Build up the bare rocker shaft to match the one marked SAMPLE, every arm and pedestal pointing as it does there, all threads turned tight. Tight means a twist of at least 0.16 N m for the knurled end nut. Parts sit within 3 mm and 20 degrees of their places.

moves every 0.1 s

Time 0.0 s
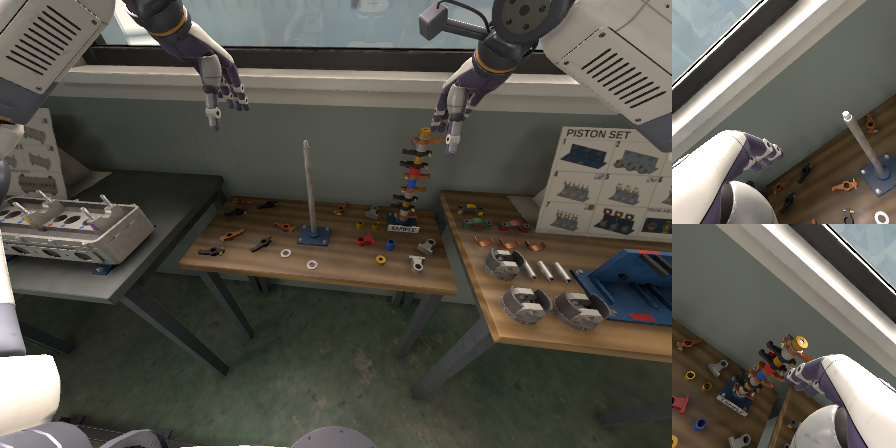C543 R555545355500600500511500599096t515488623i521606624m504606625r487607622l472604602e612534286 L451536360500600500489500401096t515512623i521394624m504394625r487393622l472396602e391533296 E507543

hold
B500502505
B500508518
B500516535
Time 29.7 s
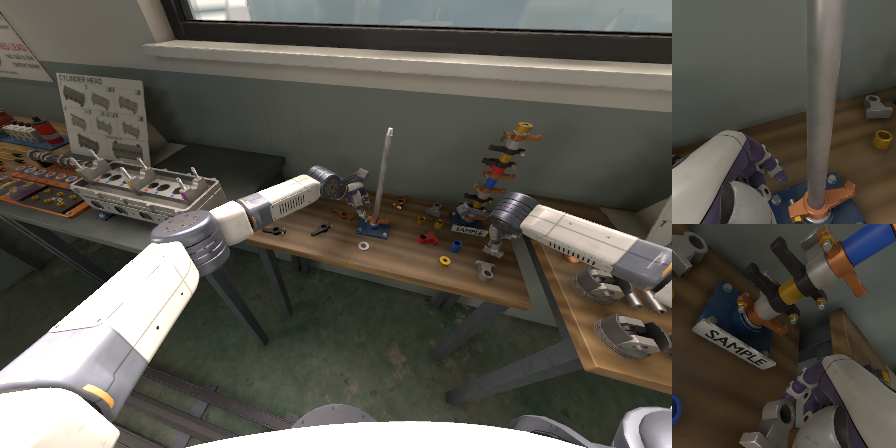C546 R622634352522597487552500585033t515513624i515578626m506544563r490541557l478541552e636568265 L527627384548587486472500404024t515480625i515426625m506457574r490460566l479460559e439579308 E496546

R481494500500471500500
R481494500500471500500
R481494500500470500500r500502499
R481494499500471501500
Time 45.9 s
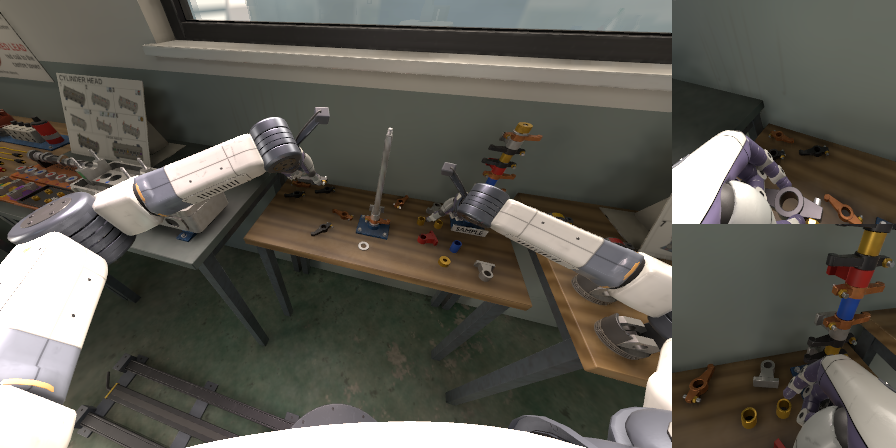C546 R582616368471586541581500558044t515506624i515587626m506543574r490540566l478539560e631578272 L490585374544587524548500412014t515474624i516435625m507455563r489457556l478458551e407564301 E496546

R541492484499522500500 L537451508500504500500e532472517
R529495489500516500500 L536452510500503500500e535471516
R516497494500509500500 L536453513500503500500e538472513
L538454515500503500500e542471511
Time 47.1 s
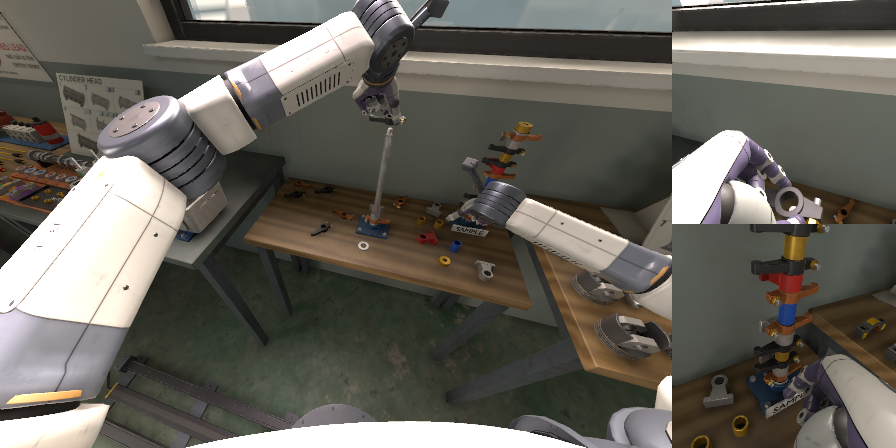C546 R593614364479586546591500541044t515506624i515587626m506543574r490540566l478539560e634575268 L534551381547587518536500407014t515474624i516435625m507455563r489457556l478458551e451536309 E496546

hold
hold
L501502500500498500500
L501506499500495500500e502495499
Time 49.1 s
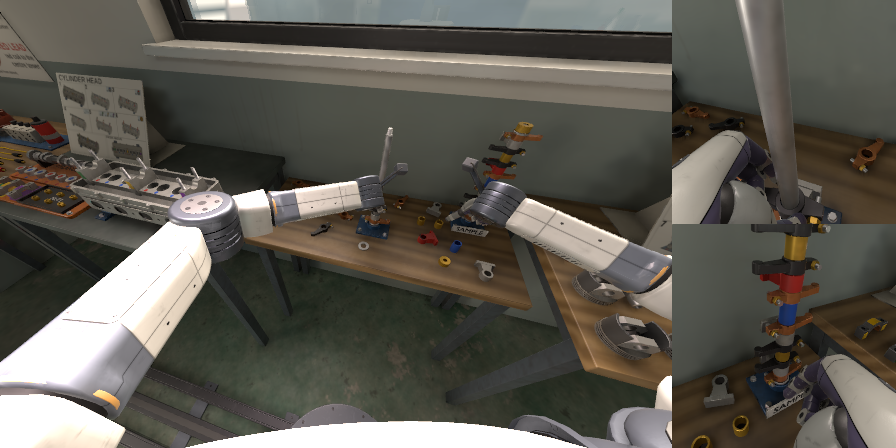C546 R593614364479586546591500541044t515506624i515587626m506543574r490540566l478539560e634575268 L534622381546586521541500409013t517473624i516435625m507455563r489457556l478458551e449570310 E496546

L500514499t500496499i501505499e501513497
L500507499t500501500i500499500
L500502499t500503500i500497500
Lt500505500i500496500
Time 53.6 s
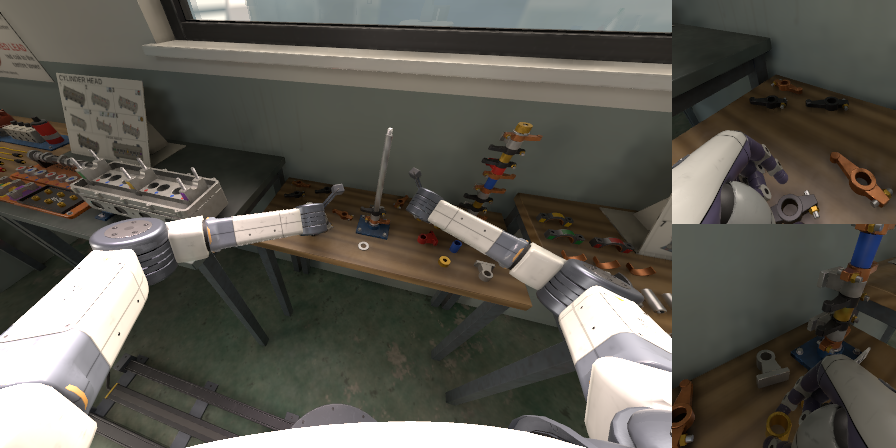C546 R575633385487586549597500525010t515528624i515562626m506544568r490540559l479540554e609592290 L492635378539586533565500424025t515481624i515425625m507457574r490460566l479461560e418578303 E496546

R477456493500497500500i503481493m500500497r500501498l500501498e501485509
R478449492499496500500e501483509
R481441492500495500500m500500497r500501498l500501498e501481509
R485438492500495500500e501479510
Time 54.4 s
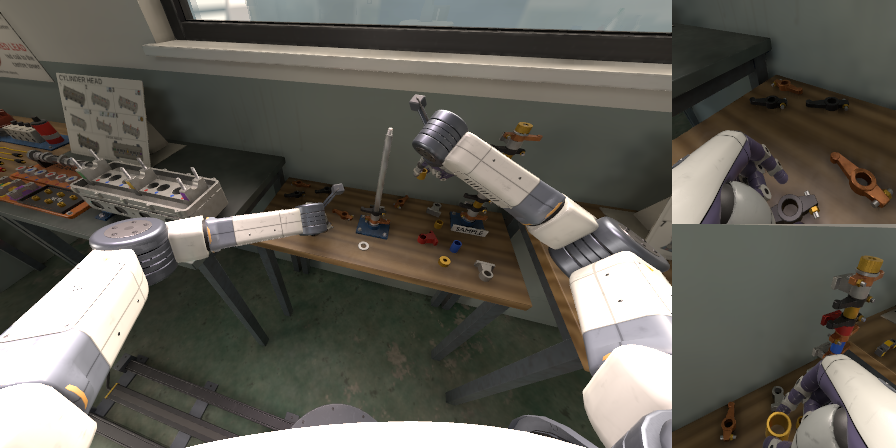C546 R562585379481587546592500538010t515528624i515562626m507545563r490543556l478542551e609575299 L492635378539586533565500424025t515481624i515425625m507457574r490460566l479461560e418578303 E496546

R487438495500494500500
R484440496500493500500
R479444498500492500500e487467514
R472450500500491500500e488457512
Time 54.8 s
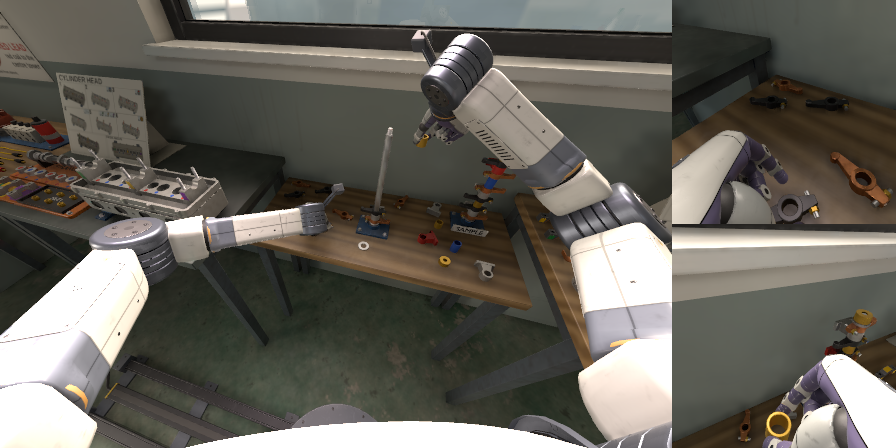C546 R554560377476587544588500548010t515528624i515562626m507545563r490543556l478542551e605563305 L492635378539586533565500424025t515481624i515425625m507457574r490460566l479461560e418578303 E496546

R465460504500490500500e487454510 Le500500500
R461473506500490500500e482463510
R463487508500491500500e482481509
R469496508500492501500
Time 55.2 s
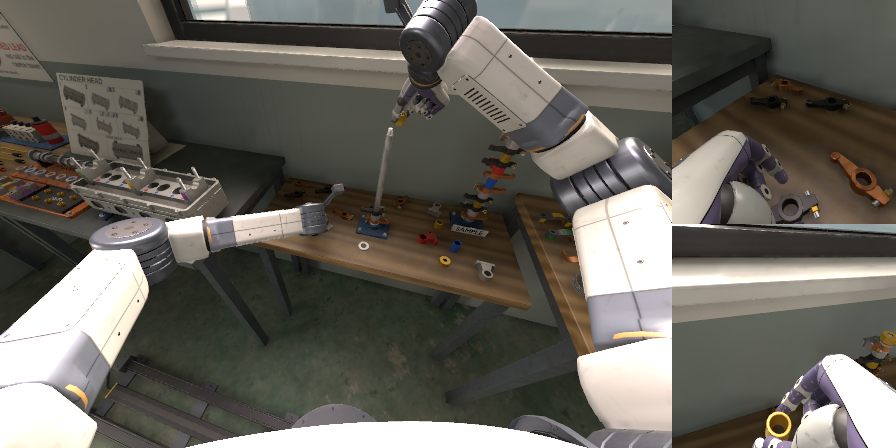C546 R539550380471587540580500560010t515528624i515562626m507545563r490543556l478542551e598548309 L492635378539586533565500424025t515481624i515425625m507457574r490460566l479461560e418578303 E496546

R483501505
R494501501
hold
hold
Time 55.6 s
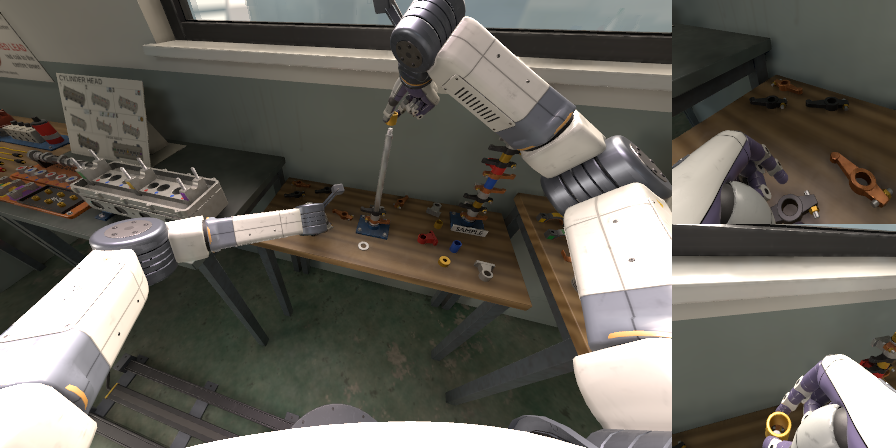C546 R535551381469587539579500562010t515528624i515562626m507545563r490543556l478542551e595548311 L492635378539586533565500424025t515481624i515425625m507457574r490460566l479461560e418578303 E496546

R501506501 L499507503
R502514502 L498515505
R502520501 L498519504499501501500
R501523500 L499517501t500496500i500503500
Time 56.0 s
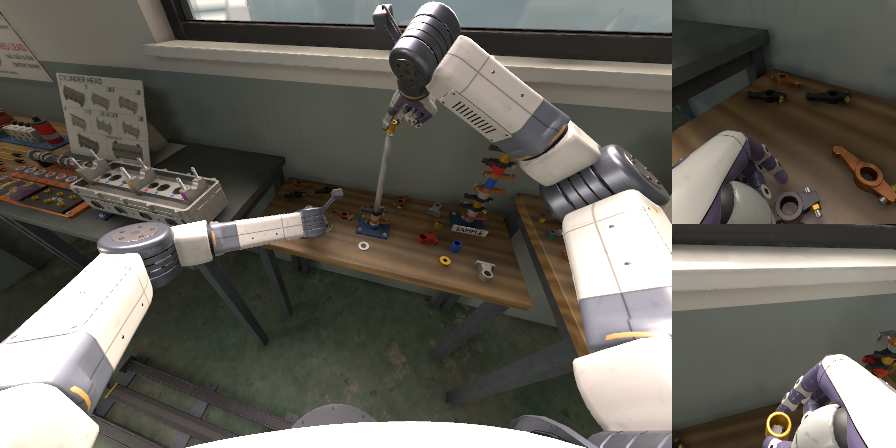C546 R536557381469587539579500562010t515528624i515562626m507545563r490543556l478542551e596551310 L491641379538587532564500423024t515481624i515425625m507457574r490460566l479461560e419581303 E496546

R501526500 L500510500500500500500
R500531500e508514496 L500505500t500496500i500504500
R500542500 Lt500497500i500503500
R500554500 Lt500497500i500503500
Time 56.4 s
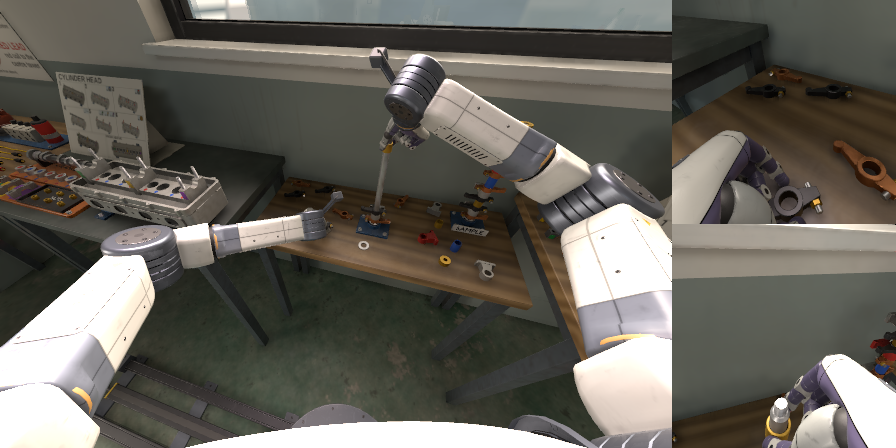C546 R536569381469587539579500562010t516528624i515562626m507545563r490543556l478542551e599557309 L491642379538587532564500423018t515476624i515429625m507457574r490460566l479461560e420582302 E496546

R500561500 Lt500497500i500503500
R500564500e508530491 Lt500497500i500503500
R501564500e506527491 Lt500501500i500503500
R500563499e504527491 Li500503500
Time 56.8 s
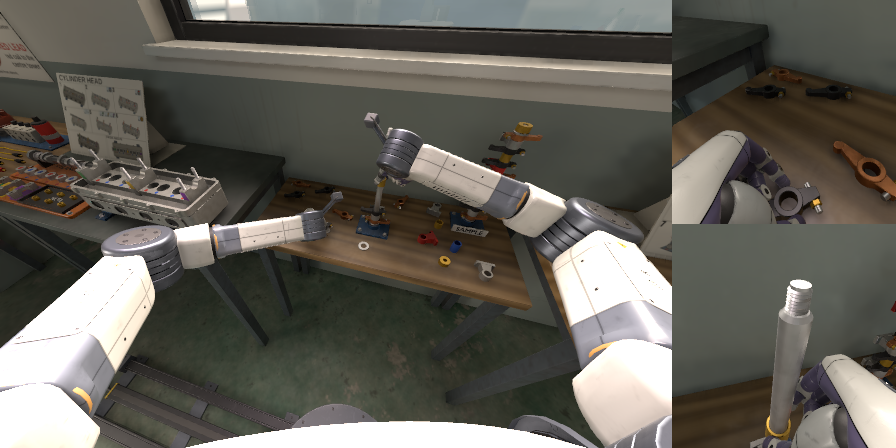C546 R536599381469587539579500562010t516528624i515562626m507545563r490543556l478542551e602570306 L491643379538587532564500423015t515475624i515432625m507457574r490460566l479461560e420582302 E496546

R500558499e502525492 Lt500497500i500502500
R500551500e500520494 Lt501489498i501508498m500500498r500499498l500500498
R500537500 L500497499t501482495i502515495m500500497r500500497
R500524500t501515496i503486495 L500493500t501482495i502517495m500500497r500500497l501500497
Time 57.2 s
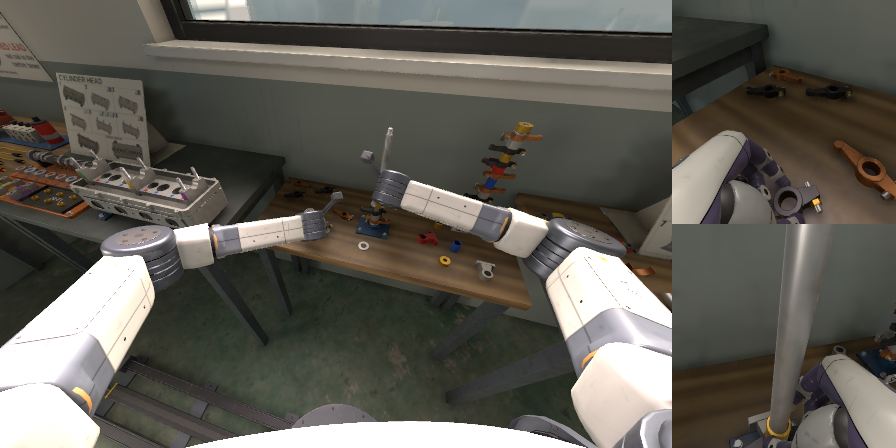C546 R536617381469587539579501562010t516528624i515562626m507545563r490543556l478542551e602579303 L491643379538587532564500423012t515473624i516434625m507457572r490460564l479461558e420582302 E496546

R500513499t500505499i501495499 L500487500i502517495m500500497r500500497
R500505500t500499500i500501500 L500484500t502483495m500500497r500500497l501499497e497489503
R500501500t500497500i499503500 L500484500m500500497r500500497
Rt500495500i499505500 L500487500m500500497r500500497l500500498
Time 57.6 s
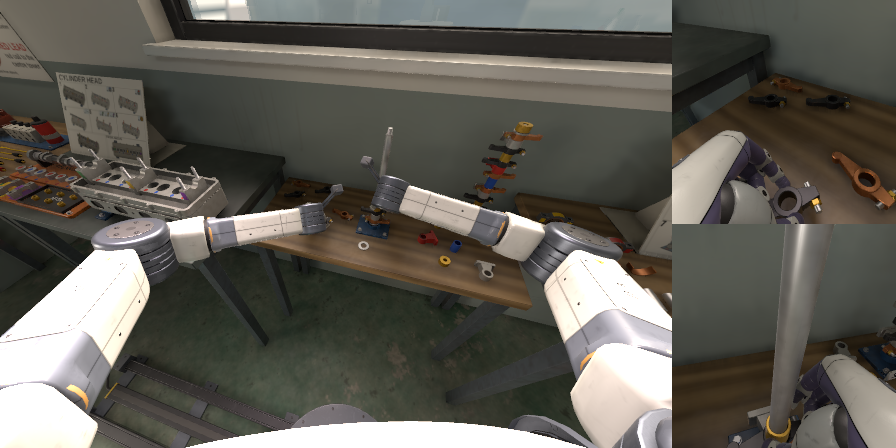C546 R536620381469587539579500561014t516526625i515564626m507545563r490543556l478542551e602581302 L491636379538587532564500423012t515472624i515434625m507457568r490460560l479460555e419579303 E496546

Rt500492500i500510500m500500502r500500503l500500503 L500494500m500500497r500499497l500500498
Rt500496500i500507500m500499507r500499504l500499503
Rm500500507r500498507l501498506 Lm500500497r500499498l500499498
Rt500501500m500500506r500499504l500499503
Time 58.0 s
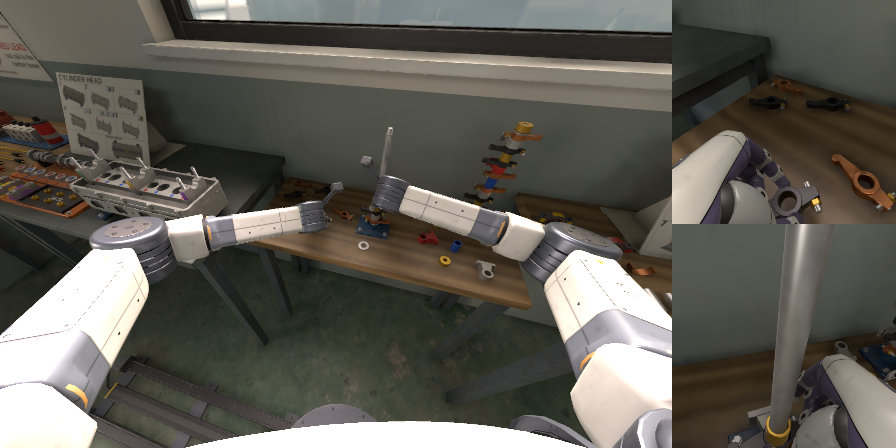C546 R536620381469587539579500561023t515521625i515572626m507544570r490541562l479540556e602581302 L491635379538587532564500423012t515472624i515434625m507457564r490459557l479460552e418578303 E496546

Rm500500505r500501503l500500503
Rr500500502l500500502 Lm500498499r500499499l500499499
R501499499r500500502 L500497500500501500500
R505494493 L503486500500504500500
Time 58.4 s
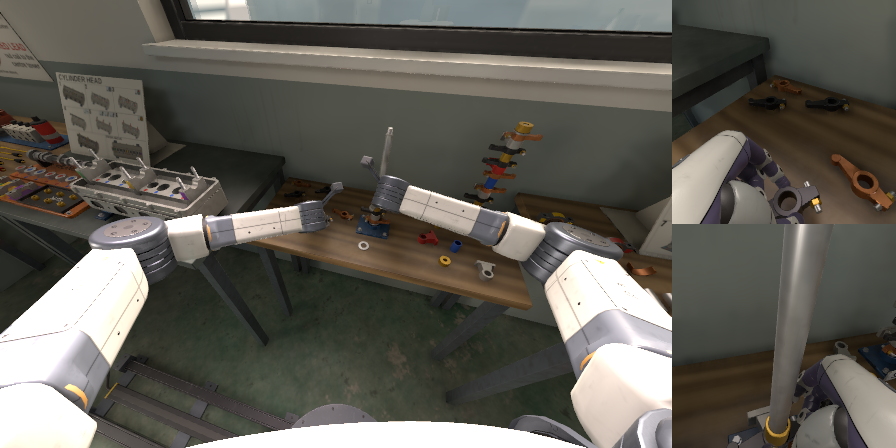C546 R536620381469587539579500561022t515521625i515573626m507544574r490541564l478540558e602581302 L491634379539587531563500423013t515472624i515434625m507455563r490458556l478459551e418578303 E496546

R510489487500500499500r500499501l501500501 L506472501500508500500r499498499
R517486480 L509456502500513500500e491474503
R523487475500502500500r500499501l500499501 L512445504500516500500e490467503
R533491473500506500500 L515438505500518500500e493466503
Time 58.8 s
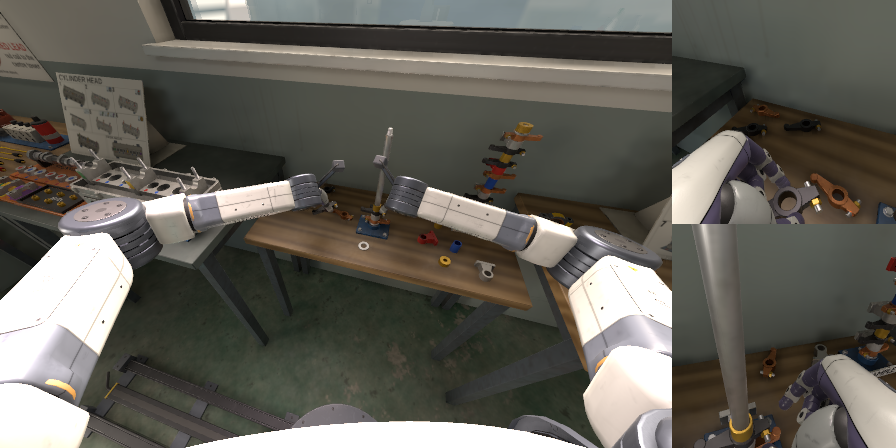C546 R544615372470587540580500560022t515521625i515573626m507544574r490540566l478539560e609579298 L496615380544587523547500412013t515472624i515434625m507455563r490457556l478458551e415569304 E496546

R541495475500510500500 L516437505500518500500e495466502
R546497478500512500500 L516436506500518500500e500465503
R545498482500512500500l501500500 L516437507500518500500e504468504
R537500487500511500500e513494485 L517437507500518500500e509471503
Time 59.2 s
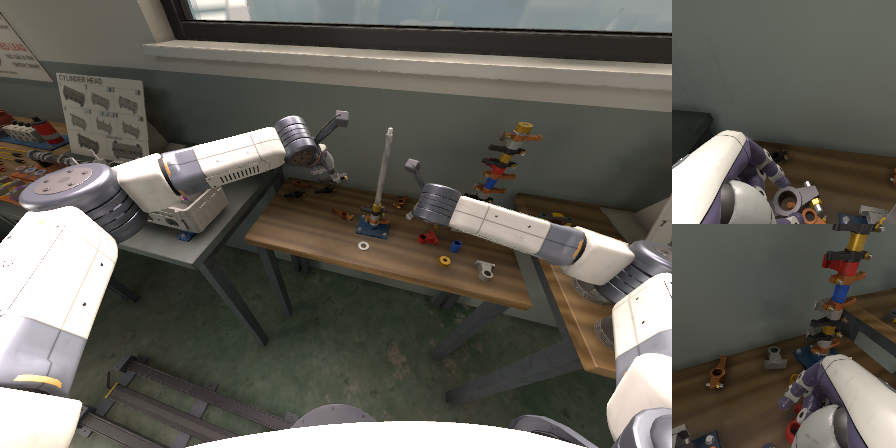C546 R561614364476586544588500548022t515521625i515573626m507544574r490540566l478539560e621576288 L502592382548587513526500403013t515472624i515434625m507455563r490457556l478458551e415555306 E496546

R526501493500508500500e512496488 L517438507500517500500e512472505
R514502497 L519439507500517500500e520473505
L522440507500517500500
L528446504500518500500
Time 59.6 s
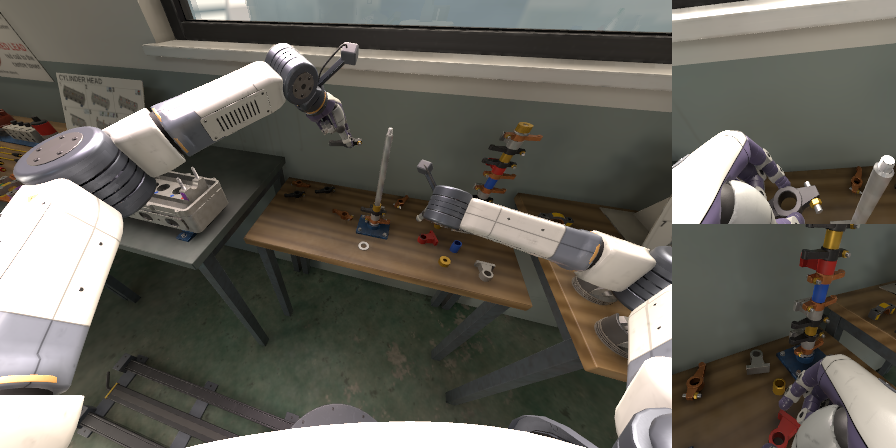C546 R568614362480586546591500541022t515521625i515573626m507544574r490540566l479539560e624575284 L512564384550587499498500400013t515472624i515434625m507455563r490457556l478458551e423544308 E496546

L533453502501518499500
R500500500 L540465499501517500500
L543477496500515500500
L541491494500511500500
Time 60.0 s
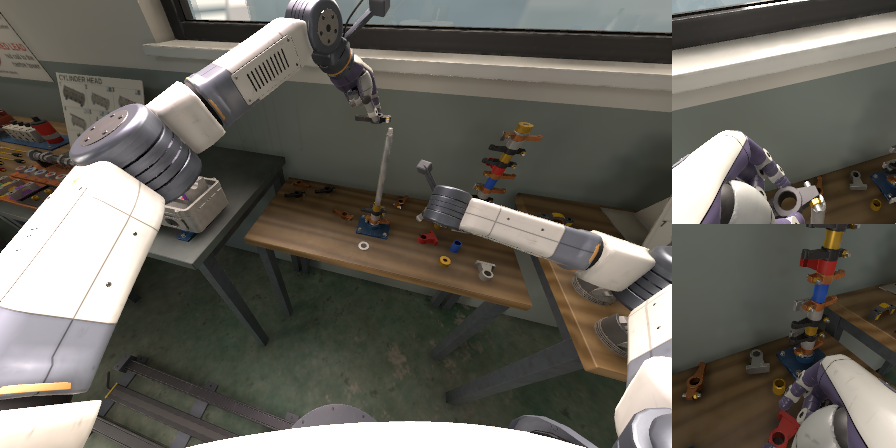C546 R568614362480586546591500541022t515521625i515573626m507544574r490540566l479539560e624575284 L528551383548587487474499403013t515472624i515434625m507455563r490457556l478458551e441538310 E496546

L532500495500507500500e527494498
L517502497
hold
L499500500
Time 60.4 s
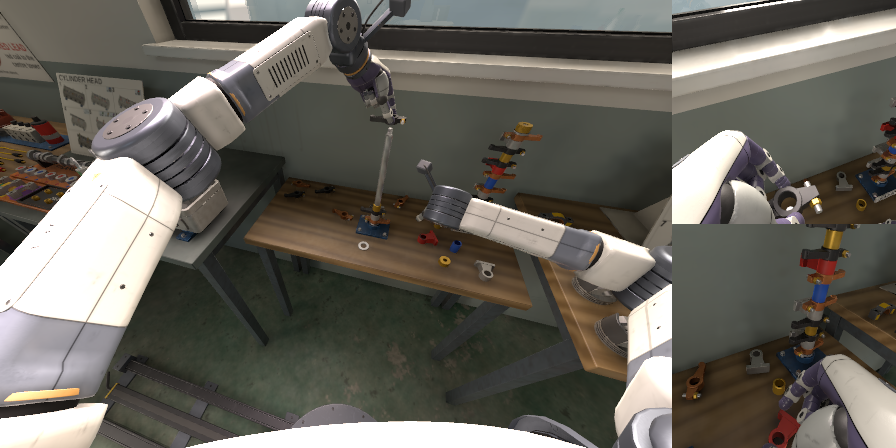C546 R568614362480586546591500541022t515521625i515573626m507544574r490540566l479539560e624575284 L535551382548587485470500404013t515472624i515434625m507455563r490457556l478458551e449536309 E496546

hold
L500501500
L500506500501501500500e497500501
R500500500500501500500 L500512499e495503502
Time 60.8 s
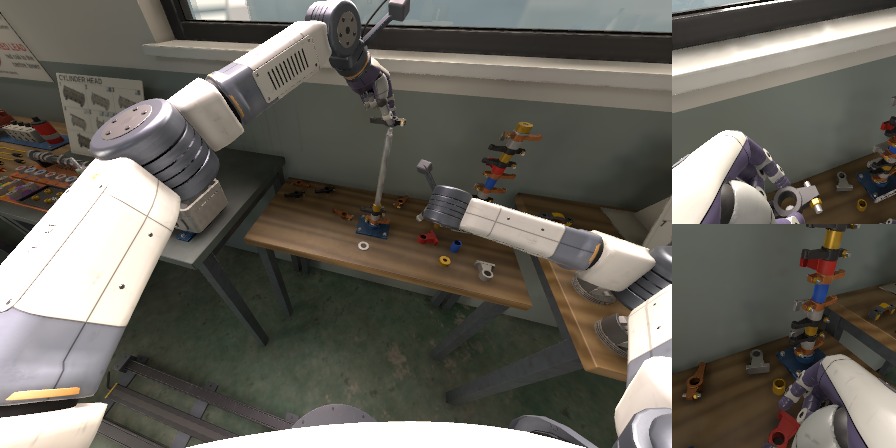C546 R568614362480586546591500541022t515521625i515573626m507544574r490540566l479539560e624575284 L535553382547587485470500405013t515472624i515434625m507455563r490457556l478458551e448536309 E496546

L500517499500501500500e493508501
L500521500e494511502
L500524500
L500527500
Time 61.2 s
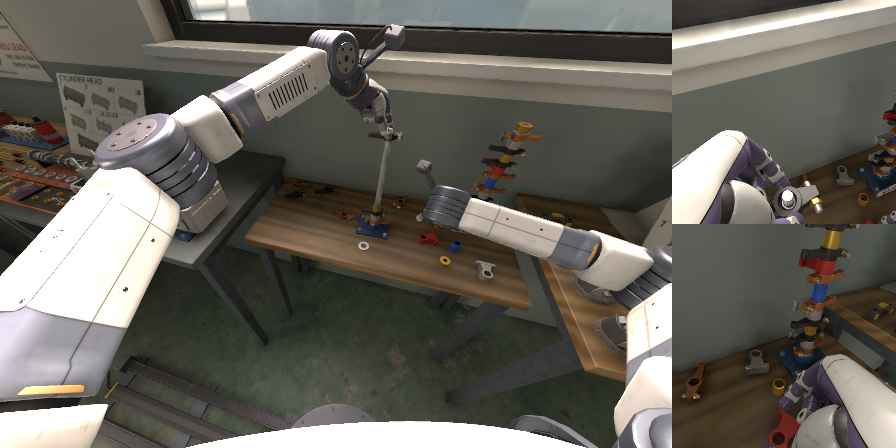C546 R568614362480586546591500540022t515521625i515573626m507544574r490540566l479539560e624575284 L535562382547587485469500405013t515472624i515434625m507455563r490457556l478458551e446541310 E496546

L500537500
L499547500
L499555500e490527501
L500559500e493527501
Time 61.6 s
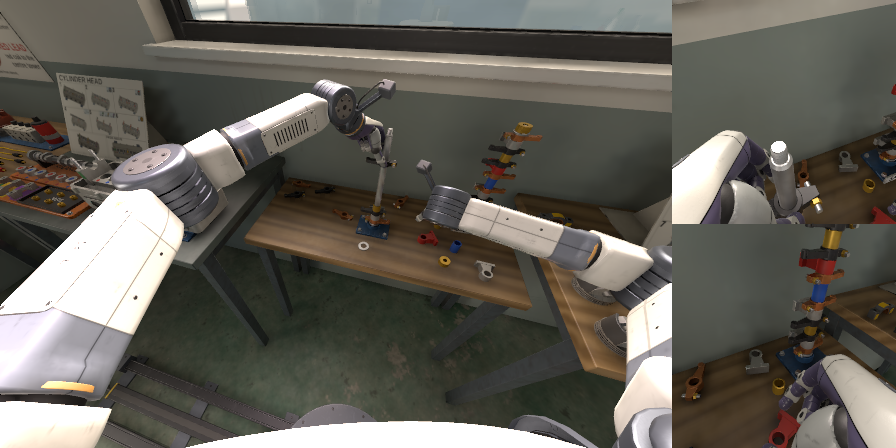C546 R568614362480586546591500540022t515521625i515573626m507544574r490540566l479539560e624575284 L535583382547587485469500405013t515472624i515434625m507455563r490457556l478458551e443551311 E496546

L500561500
L500559500
R500499500 L500553500
L500546500
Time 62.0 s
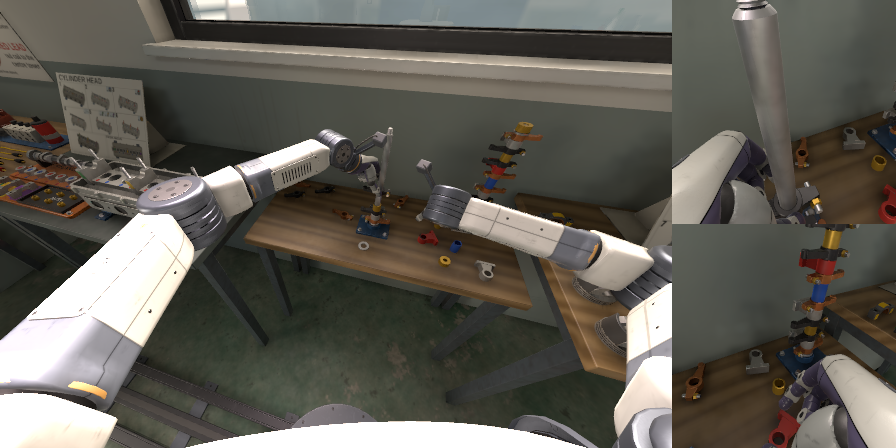C546 R568614362480586546591500540022t515521625i515573626m507544574r490540566l479539560e624575284 L535606382548587484469500405013t515472624i515434625m507455563r490457556l478458551e442563311 E496546

L500534500
L500522500t500487497i502513496e501509498
L500511500t500496499i501505499
L500505500t500501500i500499500
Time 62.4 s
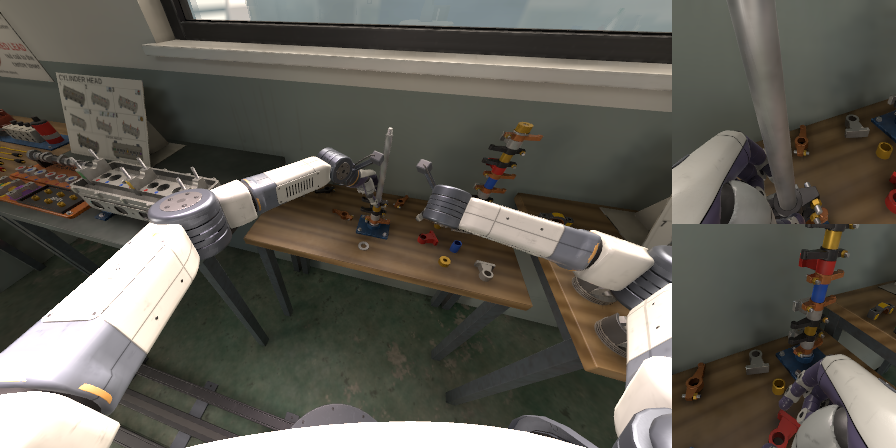C546 R568614362480586546591500540022t515521625i515573626m507544574r490540566l479539560e624575284 L535615382548587485469500405014t515473624i515433625m507455563r490457556l478458551e443569310 E496546

Lt501503500i500497500
Lt501504500i500495500
Lt500507500i500493500m500501505r500502504l500501504
Lt500505500i500495500m500502507r500501503l500501503
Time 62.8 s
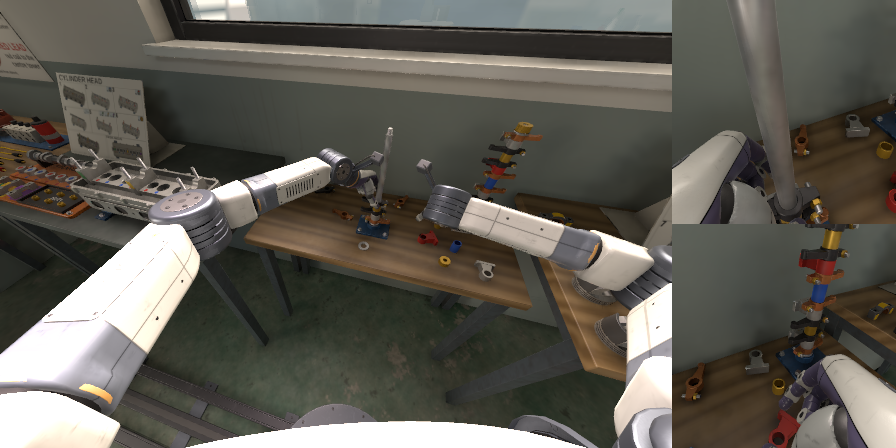C546 R568614362480586546591500540022t515521625i515573626m507544574r490540566l479539560e624575284 L535615382547587485469500405023t515479624i515427625m507456566r490458558l478459553e443569310 E496546

Li500498500m499502507r500502506l501502506
Lt500501500m499500506r500501504l501501503
Lr500500504l500500503
Lm500500502r500500502l500500502
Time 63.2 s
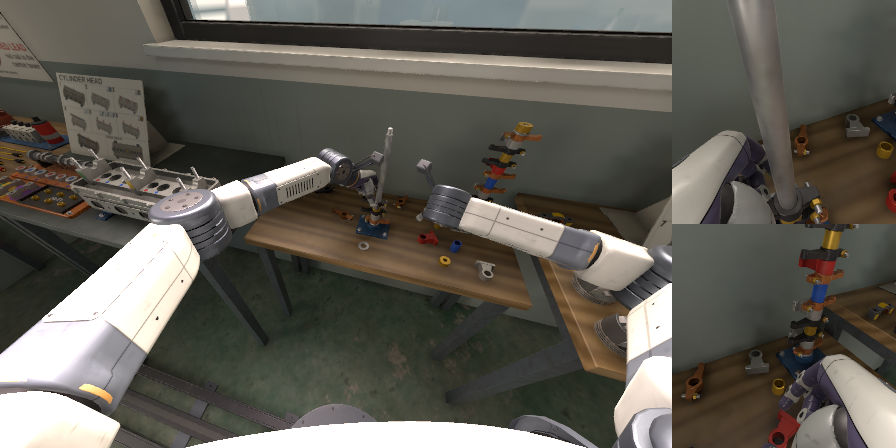C546 R568614362480586546591500540022t515521625i515573626m507544574r490540566l479539560e624575284 L535615382547587485469500405024t515481624i515426625m506456573r490459563l478460557e443569310 E496546

R500498500500499500500 L499498500m500500502r500500502
R500489499500496500500 L497492500r500500502l501500501
R501477499500492500500 L493484502l501500501
R501461500500487500500 L483481505r500501501
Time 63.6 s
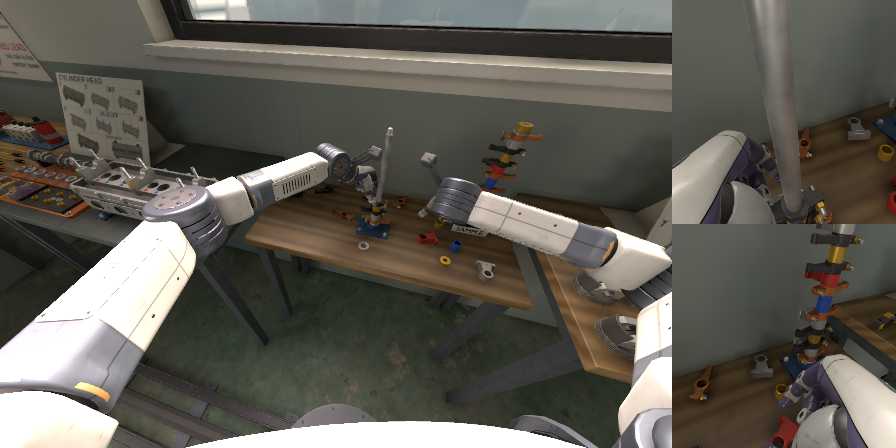C546 R568607362476587544588500548022t515521625i515573626m507544574r490540566l479539560e625573283 L533611382547587485469500405024t515481624i515426625m506457574r490459565l479461559e442568310 E496546

R501450500500484500500 L472481507
R501443500500482500500e512474488 L461483501500496500500r500501501
R501441501500481500500 L455483493500493500500
R501440501500481500500 L450483483500489500500e444483489
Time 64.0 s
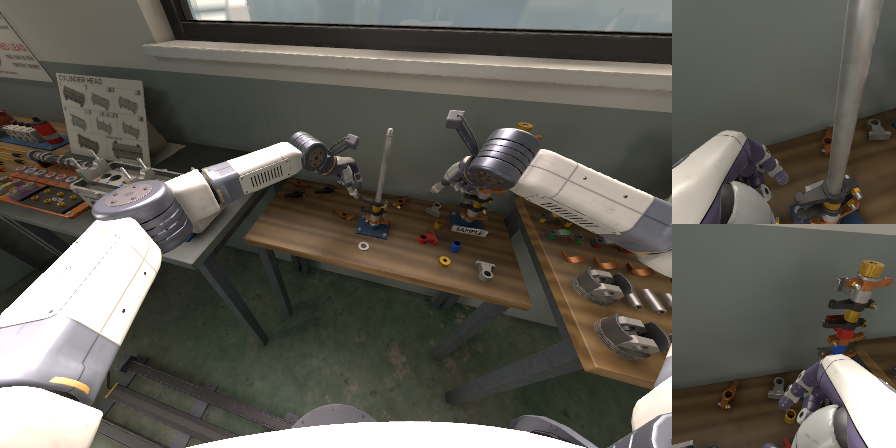C546 R568584362466587537573499569022t515521625i515573626m507544574r490540566l479539560e631563278 L517604382548587489476501403024t515481624i515426625m506457574r490460566l479461559e428564309 E496546

R501444501500482500500 L449483476499487500500e440482482
R501455501500486500500 L447483472499486500500e442484478
R500469501500491500500 L448484471499486500500e446487474
R500483501 L448485471500486500500
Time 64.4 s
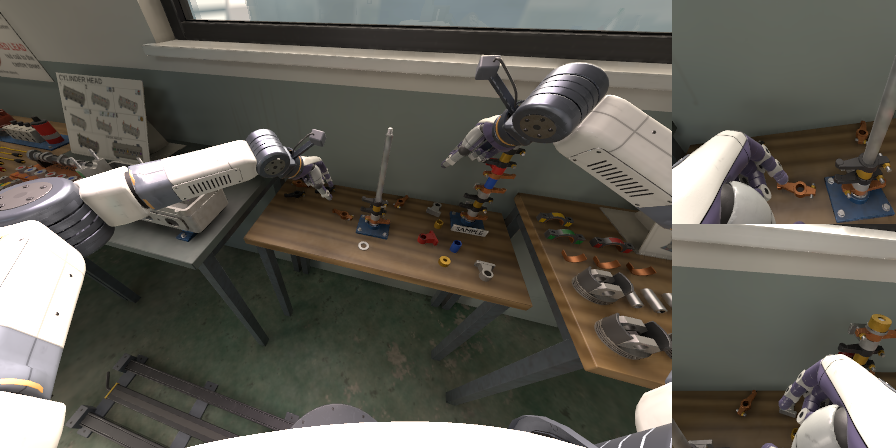C546 R568566362460587530559499581022t515521625i515573626m507544574r490540566l479539560e632557277 L495596370550587499497501400024t515481624i515426625m506457574r490460566l479461559e404557300 E496546

R500495501500498500500 L447487470500486500500
L449489471499485500500
L452491472499485500500
L460494476499488500500e471495471
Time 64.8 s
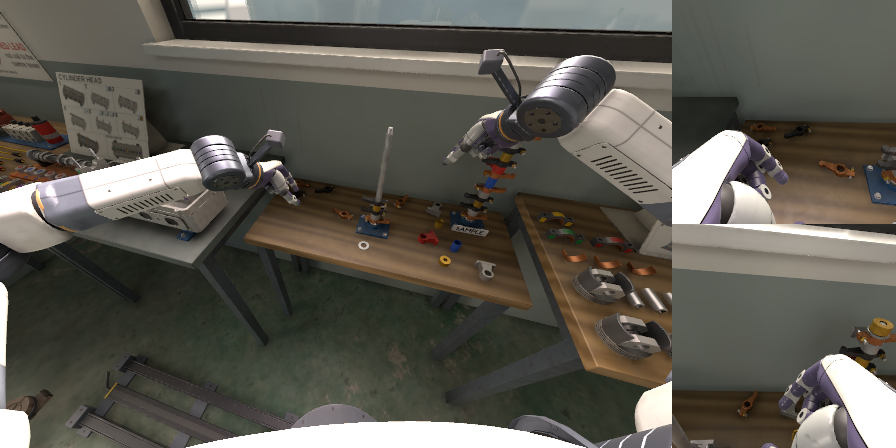C546 R568566362460587530558499581022t515521625i515573626m507544574r490540566l479539560e632557277 L474592359550586510518501402024t515481624i515426625m506457574r490460566l479461559e385555286 E496546

R500500500 L472496483499492500500e481495479
L485499491499495501500
hold
hold
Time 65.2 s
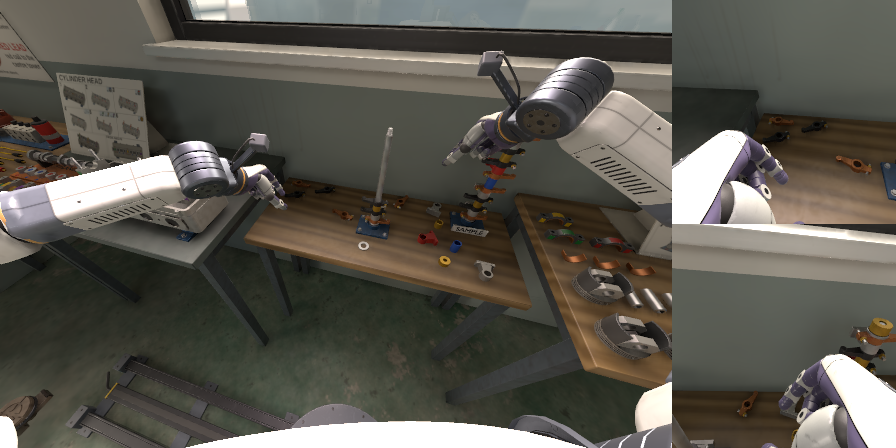C546 R568566362460587530558499581022t515521625i515573626m507544574r490540566l479539560e632557277 L468592355548587512524500403024t515481624i515426625m506457574r490460566l479461559e380554280 E496546

hold
hold
B498496494
B496488482
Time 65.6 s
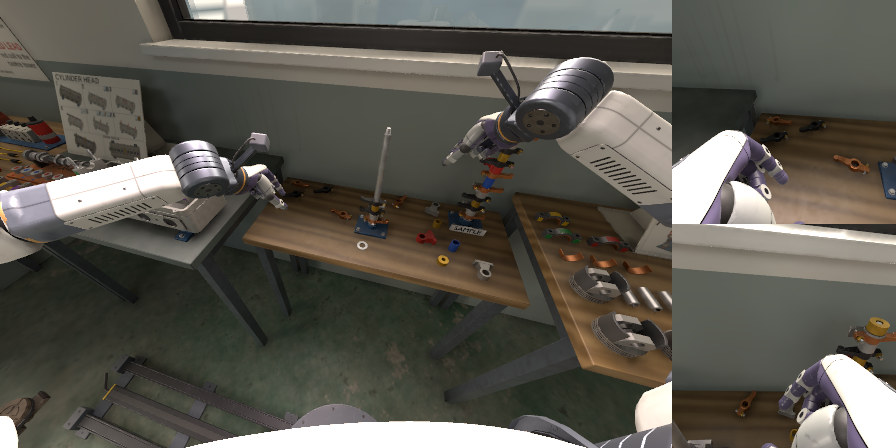C546 R569566362460587530558499581022t515521625i515573626m507544574r490540566l479539560e632557278 L468592355549587512524500403024t515481624i515426625m506457574r490460566l479461559e380554279 E496546

B493479469
B490470458
B488462448
R502500499500500501500 B488455439
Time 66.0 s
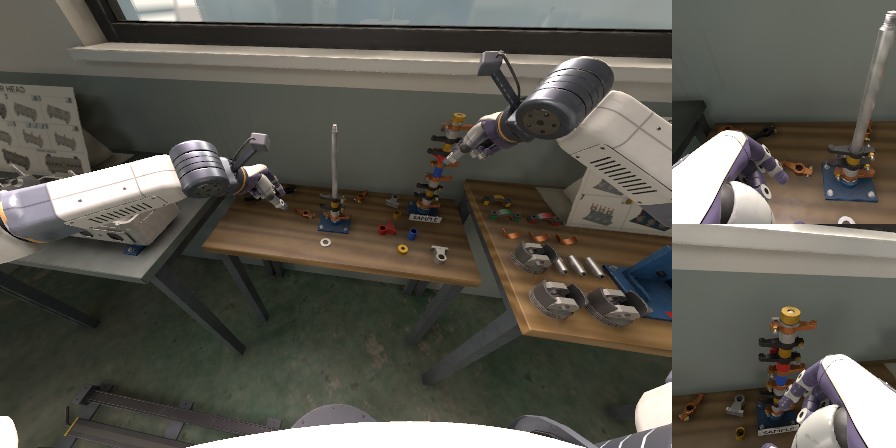C546 R568566362460587530559499581022t515521625i515573626m507544574r490540566l479539560e628557280 L468592355549587512524500403024t515481624i515426625m506457574r490460566l479461559e377554278 E496546

B489450431
B490445426
B493442424
B497441423
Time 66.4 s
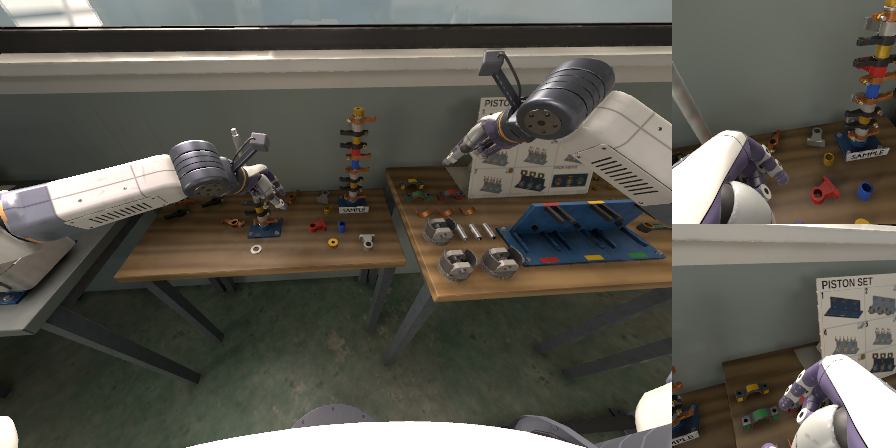C546 R568566362459586530559500581022t515521625i515573626m507544574r490540566l479539560e627557280 L468592355548587512524500403024t515481624i515426625m506457574r490460566l479461559e375554276 E496546

B500442424
B503446428
B506450433
B507457441
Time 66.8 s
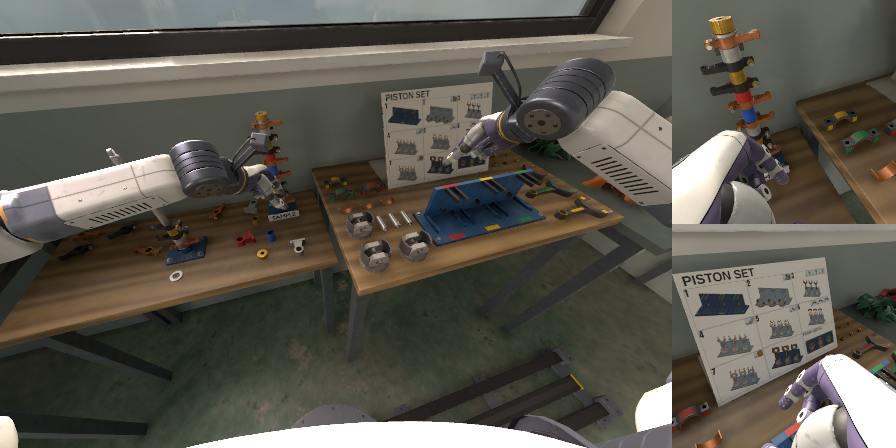C546 R568566362459586530559500581022t515521625i515573626m507544574r490540566l479539560e627557279 L468592355548587512524500403024t515481624i515426625m506457574r490460566l479461559e376554277 E496546

B507464450
B507473461
B506481473
L497500500 B503490486
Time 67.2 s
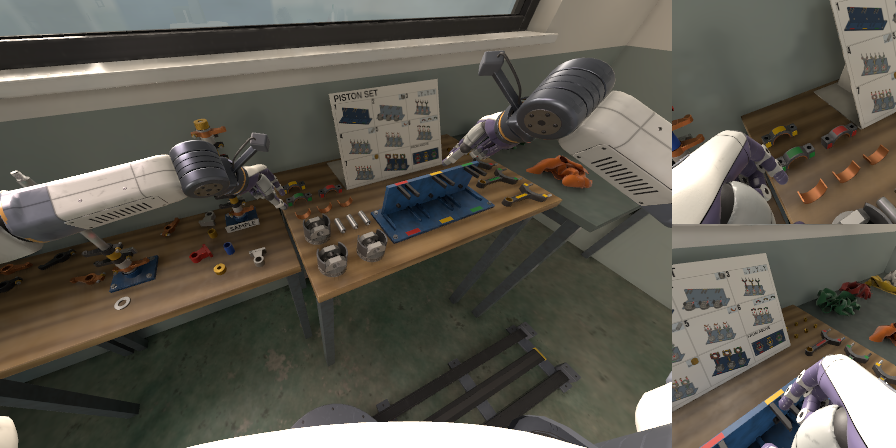C546 R568567362459586530558500581022t515521625i515573626m507544574r490540566l479539560e630557277 L468592355548587512524500403024t515481624i515426625m506457574r490460566l479461559e379554279 E496546

hold
hold
hold
hold
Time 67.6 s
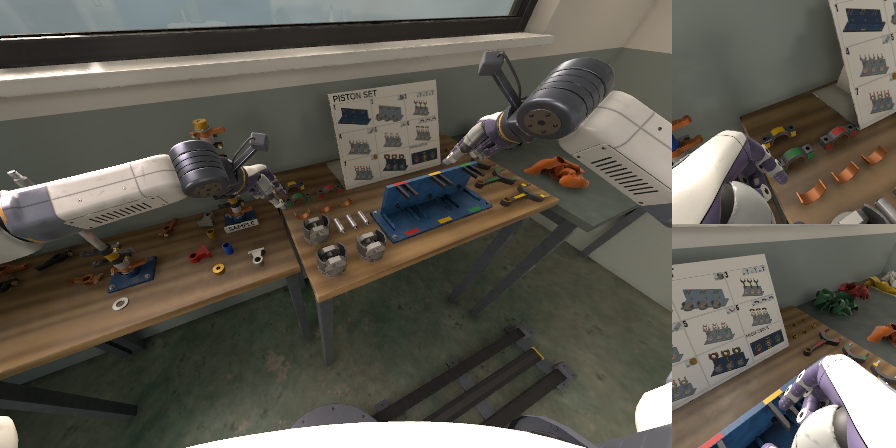C546 R568566362460587530559500581022t515521625i515573626m507544574r490540566l479539560e632557277 L468591356548587512524500403024t515481624i515426625m506457574r490460566l479461559e381554281 E496546

hold
hold
hold
hold
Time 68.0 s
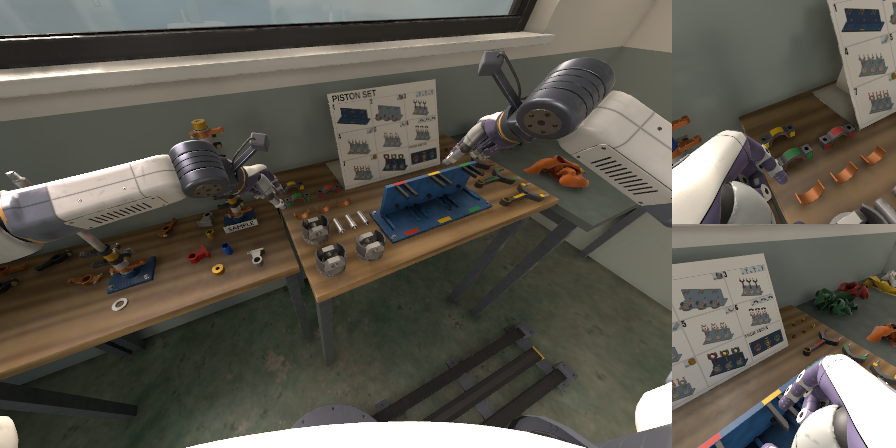C546 R568566362459586530559500581022t515521625i515573626m507544574r490540566l479539560e632557277 L468591356548587512524500403024t515481624i515426625m506457574r490460566l479461559e380554280 E496546

E508500
E532500
E565500
E597500
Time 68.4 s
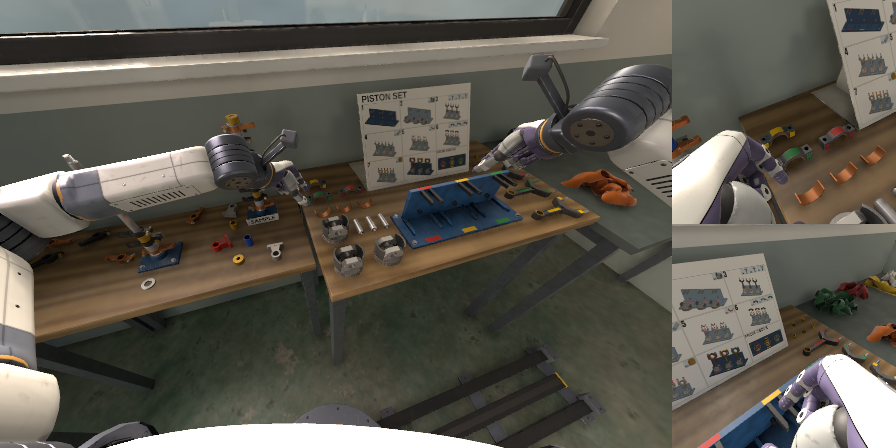C546 R589566350465586536571500571022t515521625i515573626m507544574r490540566l479539560e638557255 L489591359550587504508500400024t515481624i515426625m506457574r490460566l479461559e391554299 E505546

E614500
E612500
E591500
E558500
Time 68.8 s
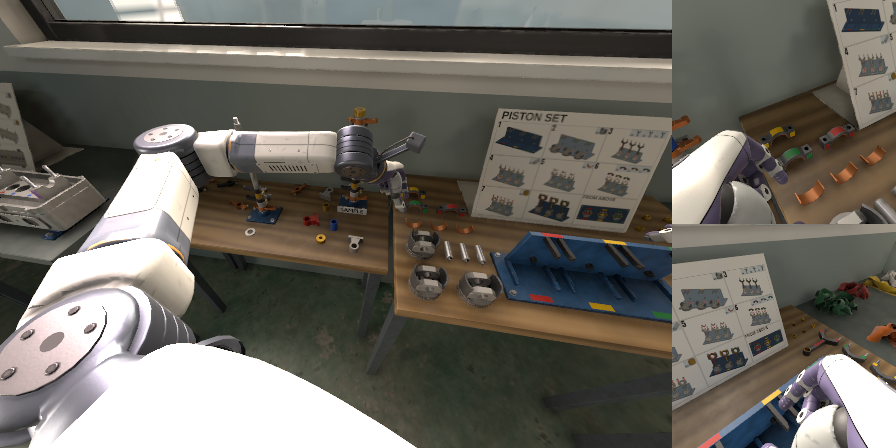C546 R632566304482586547593500536022t515521625i515573626m507544574r490540566l479539560e639557198 L545591353547587484467500405024t515481624i515426625m506457574r490460566l479461559e430554338 E529546

hold
hold
hold
hold
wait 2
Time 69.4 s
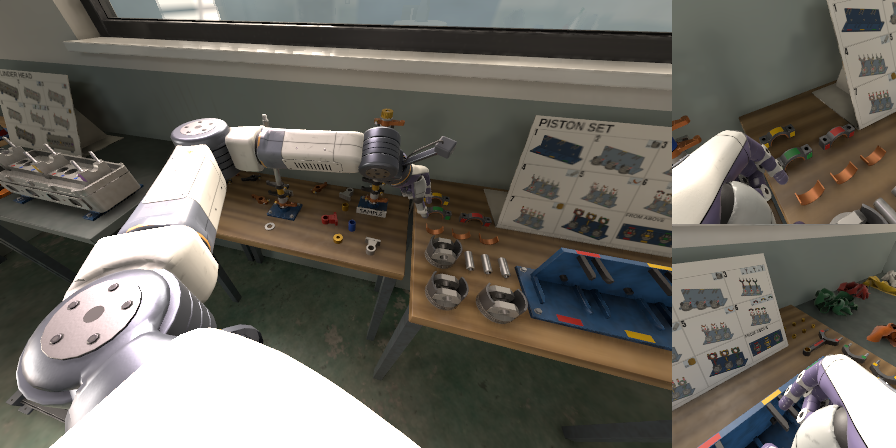C546 R640566291487586548596500526022t515521625i515573626m507544574r490540566l479539560e636557184 L557591348545587479458500409024t515481624i515426625m506457574r490460566l479461559e442554345 E535546

L492504507500500501500t500507500i500494500
L483509515501501502500t500514500i500487500
L472515525502501503500i500488500
L464518532502502504500t500507500
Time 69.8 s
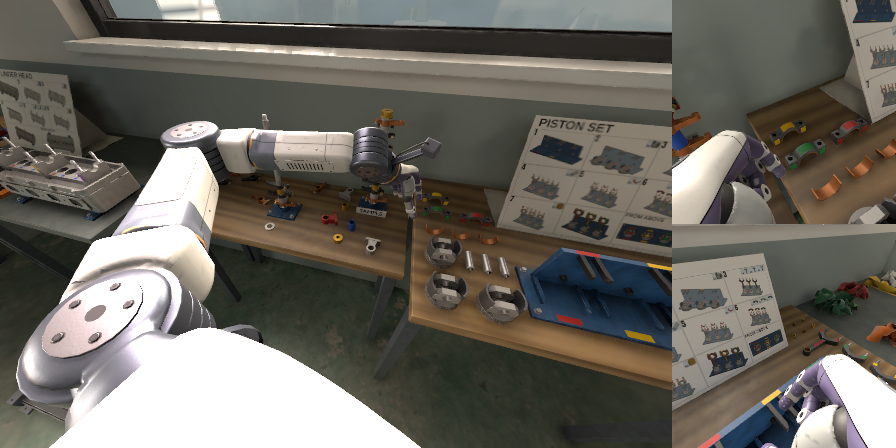C546 R640566291487586549596500526022t515521625i515573626m507544574r490540566l479539560e636557184 L551595354543588480457500410041t515492624i515414625m506456574r490460566l479461559e436555343 E535546

L459521536502502505500
L459522537502502505500e471501489
L460522537503502506500e474501489
L460522537503502506500e478501490
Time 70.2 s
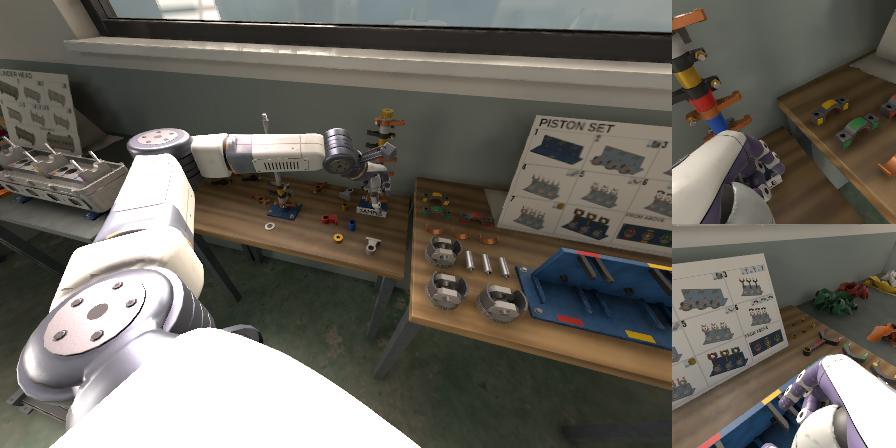C546 R640566291487586549596500526022t515521625i515573626m507544574r490540566l479539560e636557184 L534604369535592482454500411045t515494624i515412625m506456574r490460566l479461559e424557339 E535546

L460523537503502506500e482502491
L460524538504502506500e485504492
L461525538504503507500e489503494
L463525537504503508500e495503497
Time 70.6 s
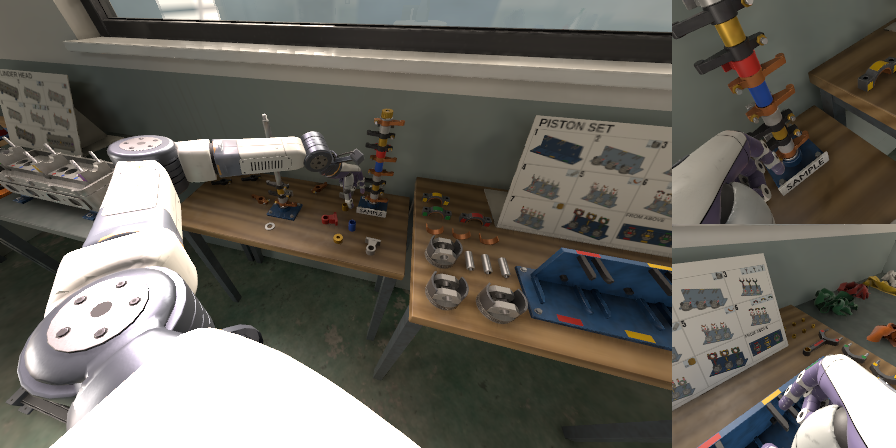C546 R640566290487586549596500526022t515521625i515573626m507544574r490540566l479539560e636557184 L517614385526595485451500413045t515494624i515412625m506456574r490460566l479461559e417558336 E535546

L466527537505503509500e499504499
L472529537507504510500e506504503
L483527538507504510500e516506508
L495522540507504510500
